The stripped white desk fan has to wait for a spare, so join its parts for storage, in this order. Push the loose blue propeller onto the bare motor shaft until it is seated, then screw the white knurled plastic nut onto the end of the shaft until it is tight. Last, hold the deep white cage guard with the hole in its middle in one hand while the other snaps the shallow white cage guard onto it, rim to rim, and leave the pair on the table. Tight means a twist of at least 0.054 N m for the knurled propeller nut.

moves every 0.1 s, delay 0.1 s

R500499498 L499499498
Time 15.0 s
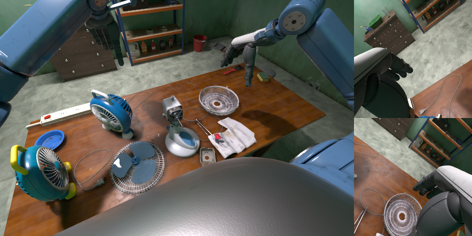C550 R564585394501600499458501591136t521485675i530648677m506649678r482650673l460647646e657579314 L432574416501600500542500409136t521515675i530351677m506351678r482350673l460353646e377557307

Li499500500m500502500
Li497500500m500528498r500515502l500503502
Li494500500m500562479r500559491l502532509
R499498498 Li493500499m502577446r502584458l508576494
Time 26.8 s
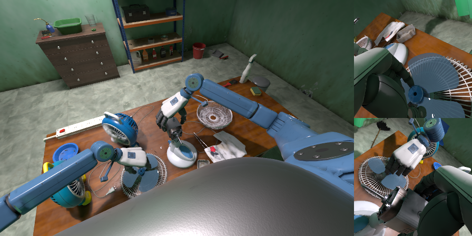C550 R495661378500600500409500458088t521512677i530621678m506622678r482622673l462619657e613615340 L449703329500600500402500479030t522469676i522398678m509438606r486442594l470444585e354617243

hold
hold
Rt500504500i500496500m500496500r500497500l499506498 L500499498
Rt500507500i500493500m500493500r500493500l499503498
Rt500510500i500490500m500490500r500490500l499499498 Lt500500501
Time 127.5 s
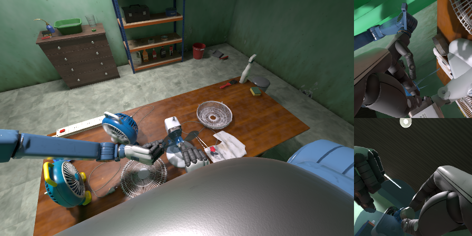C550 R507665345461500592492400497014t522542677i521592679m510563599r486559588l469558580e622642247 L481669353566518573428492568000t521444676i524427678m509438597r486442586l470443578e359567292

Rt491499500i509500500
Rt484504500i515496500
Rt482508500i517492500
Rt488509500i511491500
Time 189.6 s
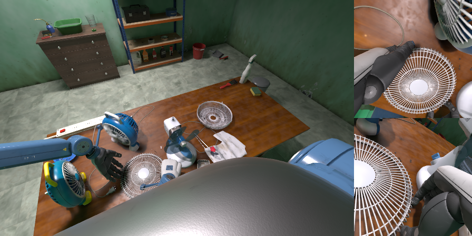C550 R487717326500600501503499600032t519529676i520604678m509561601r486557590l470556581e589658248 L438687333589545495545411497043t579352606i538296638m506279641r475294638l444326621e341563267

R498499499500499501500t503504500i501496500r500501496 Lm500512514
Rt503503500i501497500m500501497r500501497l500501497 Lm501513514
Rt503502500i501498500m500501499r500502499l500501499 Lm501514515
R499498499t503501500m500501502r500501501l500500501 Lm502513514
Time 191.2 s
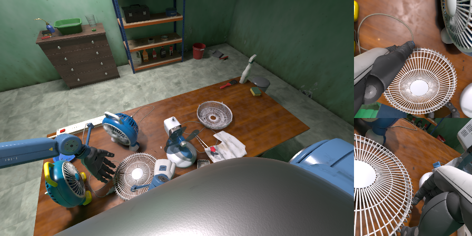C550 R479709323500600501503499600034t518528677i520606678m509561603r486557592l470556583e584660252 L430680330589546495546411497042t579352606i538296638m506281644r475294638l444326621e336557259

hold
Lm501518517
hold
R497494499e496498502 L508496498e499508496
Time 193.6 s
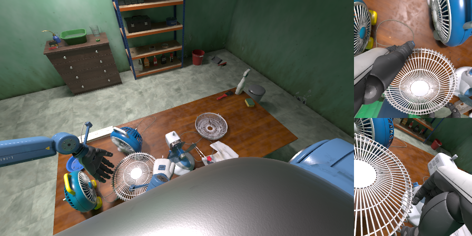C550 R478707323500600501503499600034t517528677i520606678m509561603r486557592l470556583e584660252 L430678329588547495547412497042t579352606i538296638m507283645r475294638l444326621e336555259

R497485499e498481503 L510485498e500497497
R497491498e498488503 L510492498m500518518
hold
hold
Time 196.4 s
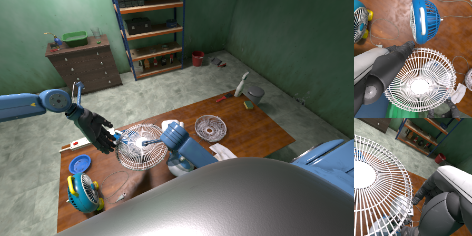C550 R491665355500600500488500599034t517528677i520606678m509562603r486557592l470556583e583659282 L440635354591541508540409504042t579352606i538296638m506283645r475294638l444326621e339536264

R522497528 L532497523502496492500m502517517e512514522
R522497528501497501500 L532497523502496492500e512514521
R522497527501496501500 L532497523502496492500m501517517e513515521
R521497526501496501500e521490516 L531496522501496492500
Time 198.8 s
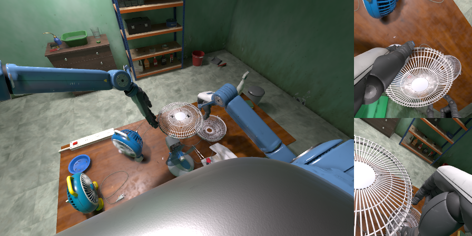C550 R541664405500600500471500596034t517528676i520606678m509562603r486557592l470556583e622637298 L488632394591532525531405509042t579352606i538296638m506283645r475294638l444326621e373537304

R524498521501496501500 L534497517503496493500
R524498521501497500500 L535496517503496493500m502516516
R524498521501497500500 L535496518503497493500
R525497521501497501500 L535496518503497492500
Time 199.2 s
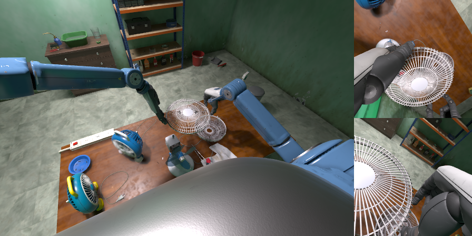C550 R552665415500600500467500594034t517528677i520606678m509562603r486557592l470556583e627632301 L499632401591530529529405509042t579352606i538296638m506282645r475294638l444326621e382538310

R525498521501497501500 L535497517503496492500
R525498521500497501500 L535496517503496492500
R524498521501497500500 L536496517503497493500
R525498520501497500500 L536496518503497493500m500516516
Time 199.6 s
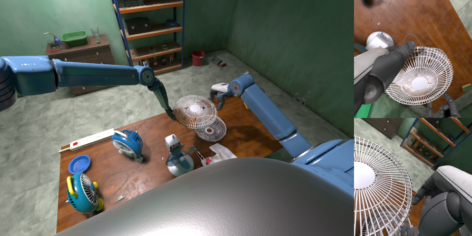C550 R563665425500600500463500593034t517528677i520606678m509562603r486557592l470556583e631627304 L510632409590528533526404510042t579352606i538296638m507282645r475294638l444326621e393541316

R525499519501497500500 L536497517503496493500
R525499520500497501500 L536496517504496492500e525533509
R525498520501497501500 L536496517e522545506
R525499520501497500500 L535497517504497493500m501516516e523550505
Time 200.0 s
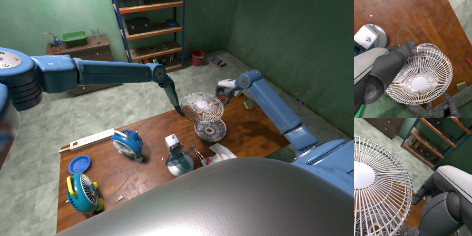C550 R575665435500600500460500592034t517528677i520606678m509562603r486557592l470556583e633622308 L522631416590527536525404510042t579352606i538296638m506282644r475294638l444326621e404544320

R524498520501497500500 L536497517504496492500e525549503
R524499520 L536497517m501516515e529549502
R525499519501497501500 L536497517504497492500e533549501
R525499519501497500500 L537497517504496492500e537547500
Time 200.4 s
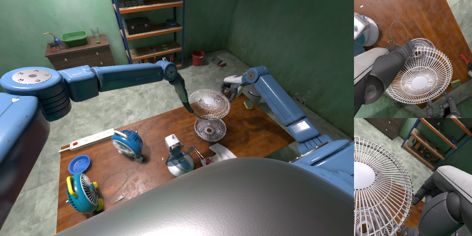C550 R586665444500600500457500590034t517528676i520606678m509562603r486557592l470556583e634618313 L534631424589525538523403510042t579352606i538296638m506282645r475294638l444326621e414558322

R525498520501497500500 L537497516504496492500e539541499
R524499519500497500500 L536497516504496492500e542530500
R520499515 L531496514e538522499
R514498511501498500500 L525496511504497492500m501515514
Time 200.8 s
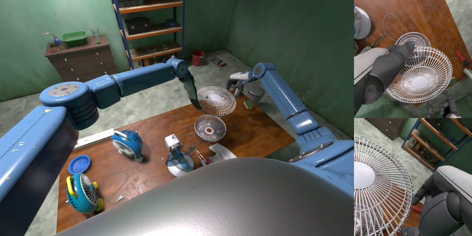C550 R598666454500600500454500589034t517528676i520606678m509562603r486557592l470556583e632614320 L545632431588524541522403511042t579352606i538296638m506283645r475294638l444326621e427568323

R505499504 L516496505
R499498499
Lm501515515
L505495499m501515515
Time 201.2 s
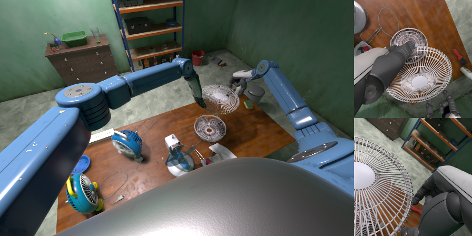C550 R603666458500600501453499588034t517528676i520606678m509562603r486557592l470556583e631612323 L550632434587523543520403511042t579352606i538296638m506283645r475294638l444326621e434569323

hold
L507497500
R496502497 L507499499
R496505496e493508506 L507502499e507519497
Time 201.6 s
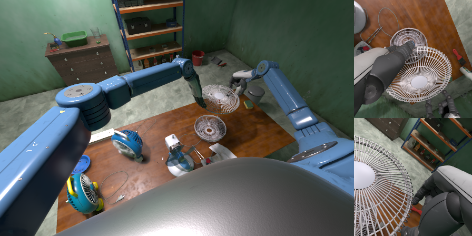C550 R603666458500600501453499588034t517528676i520606678m509562603r486557592l470556583e632612323 L551631435587523544520403511042t579352606i538296638m506282644r475294638l444326621e435569324

R495510496e493513506 L506507498e506524498
R495514496e494518506 L505511498e506529498
R495517496e494520506 L505515499m501516516e506533497
R495521496e494523505 L506519499e508536497
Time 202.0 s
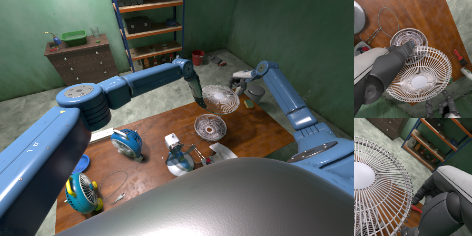C550 R603666458500600501453499588034t517528676i520606678m509562603r486557592l470556583e631614323 L550632434587523544520403511042t579352606i538296638m506282644r475294638l444326621e434570324

R496526496e493524505 L507523499e509538497
R496526496e494524505 L507522499e508537497
R496523496e494524505 L506520499e507537497
R495521496e495523506 L506518498e506536497
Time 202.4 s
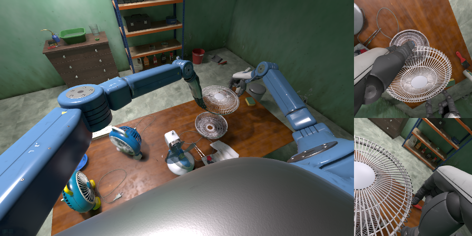C550 R603668458500600501453499588034t517528676i520606678m509562603r486557592l470556583e631613323 L551633434587523544520403511042t579352606i538296638m506282644r475294638l444326621e435570323

R494520496e494523506 L506518498m501516516e506536497
R495519496e495523506 L506517499e507535497
R495519496e495523506 L506517499m501516517e507536497
R495521496e495523505 L506518499e507536497
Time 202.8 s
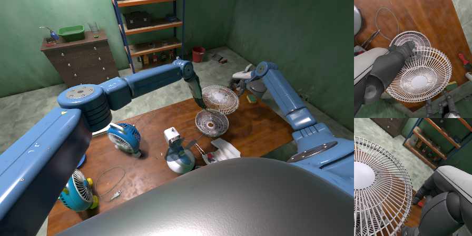C550 R603668458500600501453499588034t517528676i520606678m509562603r486557592l470556583e631613323 L551633435587523544520403511042t579352606i538296638m506282644r475294638l444326621e435570324

R495521496e494523505 L506519499e506536497
R495520496e494523505 L506517499e506535497
R495519496e495522506 L506516499m501517517e506535497
R495521496e495523506 L506518499e506535497
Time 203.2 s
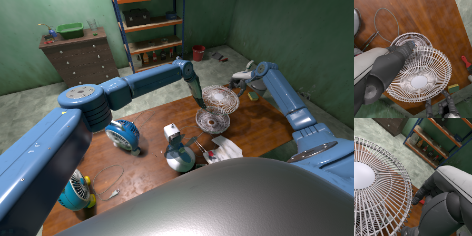C550 R603668458500600501453499588034t517528676i520606678m509562603r486557592l470556583e631613323 L550633435587523544520403511042t579352606i538296638m506282645r475294638l444326621e435570324

R495522496e494524505 L506520499e507537497
R496521496e494523505 L506519499m501517516e506536497
R496519497e495522505 L506517499e506535497
R495519496e495522506 L507516499m501516515e506534497
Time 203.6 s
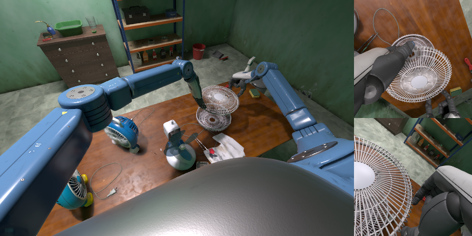C550 R603668458500600501453499588034t517528676i520606678m509562603r486557592l470556583e631613323 L550634435587523544520403511042t579352606i538296638m506282645r475294638l444326621e435570324

R494520496e495523505 L507517499m501515514e506535497
R495521496e495523505 L507518499m501515514e506536497
R495522496e495524505 L506519499e506537497
R495521496e495524505 L506518499e505537497
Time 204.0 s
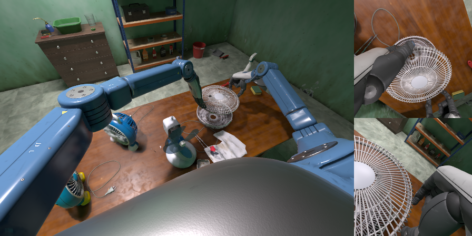C550 R603668458500600501453499588034t517528676i520606678m509562603r486557592l470556583e631613323 L550633435587523544520403511042t579352606i538296638m506282645r475294638l444326621e435570324

R495521496e495524505 L506518499e505537497
R495521496e495524505 L507519499e506537497
R495522496e495524505 L507519499m501515514e506537497
R495521497e495524505 L506519499e505536497
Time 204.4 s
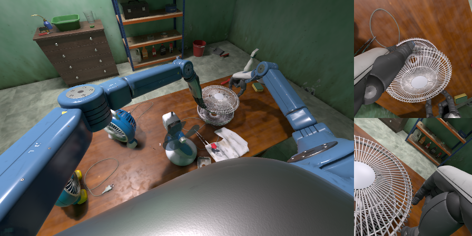C550 R603668458500600501453499588034t517528676i520606678m509562603r486557592l470556583e631613323 L550633435587523544520403511042t579352606i538296638m506282645r475294638l444326621e435570324

R495521497e495524505 L506519499m501515515e505536497
R495519497e495523505 L506517499m501515516e505536497
R496517496e496522505 L506514499m501516516e505534497
R496512496e497519505 L506510499m501515516e504530498
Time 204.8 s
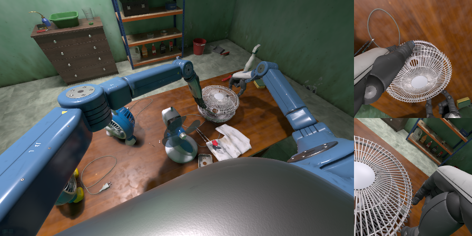C550 R603667458500600501453499588034t517528676i520606678m509562603r486557592l470556583e631613324 L551633435587523544520403511042t579352606i538296638m506282644r475294638l444326621e435570324

R496508496e496513505 L506505499e505524498
Re495506505 L506500499m501515515e505518498
Lm501515515e506514498
Lm501515514
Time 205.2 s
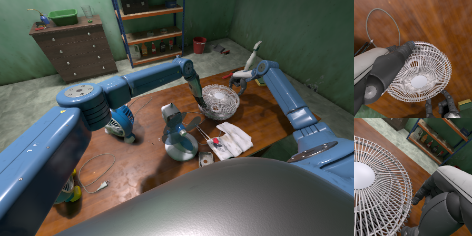C550 R603666458500600501453499588034t517528676i520606678m509562603r486557592l470556583e631612323 L551631435587523544520403511042t579352606i538296638m506281644r475294638l444326621e435569324

Lm501515514
Lm501516515
hold
R496503497 L507500500m500515515
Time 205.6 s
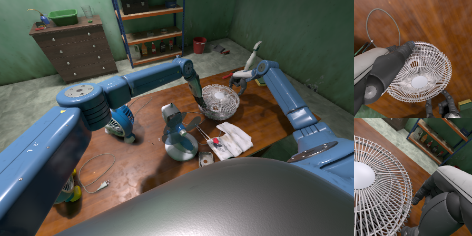C550 R603666458500600501453499588034t517528676i520606678m509562603r486557592l470556583e631612324 L551632435587523544520403511042t579352606i538296638m507282645r475294638l444326621e435569324

R496507498 L508503501
R497509499 L508506502
R497509500 L508506503
R497506499 L508504501
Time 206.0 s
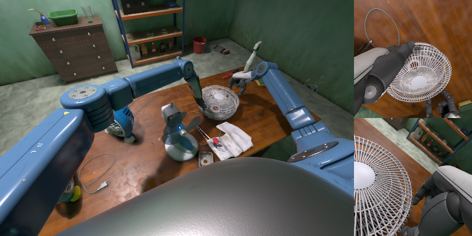C550 R603668459500600501453499588034t517528676i520606678m509562603r486557592l470556583e630613324 L551634436587523544520403511042t579352606i538296638m506282644r475294638l444326621e437570324

hold
R495499496
hold
Lm501516516
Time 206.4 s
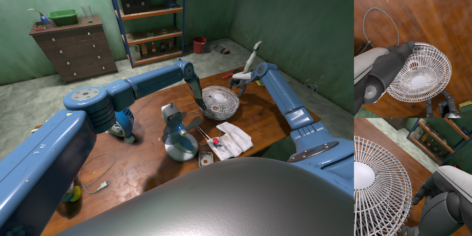C550 R604670459500600501453499588034t517528676i520606678m509562603r486557592l470556583e629613324 L551636436587523544520403511042t579352606i538296638m506282644r475294638l444326621e438572324

R495501497 L506498500
R495503497 L506500500
R495504497 L506501500
R495504497 L507501499
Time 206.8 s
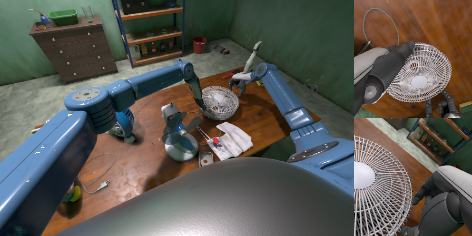C550 R604671459500600501453499588034t517528676i520606678m509562603r486557592l470556583e629614324 L551637436587523544520403511042t579352606i538296638m506282644r475294638l444326621e438572324

R495504497 L507501499
R496504496 L506501499
R496504496 L506501499
R496504496 L506501499m502516517
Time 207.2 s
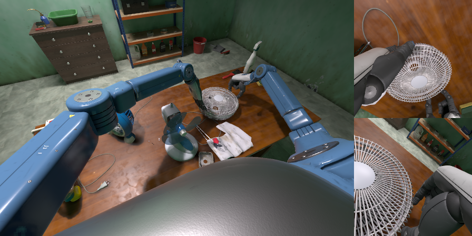C550 R604673459500600501453499588034t517528676i520606678m509562603r486557592l470556583e629614324 L551639436587523544520403511042t579352606i538296638m506282644r475294638l444326621e439573323

R495504497 L506502499
R495505497 L506502499m502517517
R499498498500500500500 L500498498500500500500
Lm501517515
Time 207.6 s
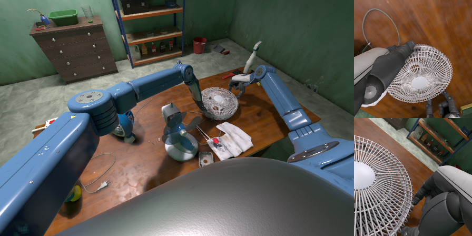C550 R604674460500600501453499588035t517528676i520606678m509562603r486557592l470556583e628615325 L551640436587524544521403512041t579352606i538296638m507284648r475294638l444326621e440574324

Lm501514512
Lm500511509
Lm500509508
L503496498m500508507
